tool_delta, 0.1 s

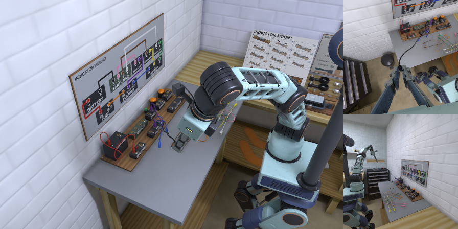R 25 558 554, -26 91 31, 51 -14 85, 11. Base. Camera 1009, 0 63 77, 100 0 0

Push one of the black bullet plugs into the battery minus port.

R477482493500500500489 B500500500
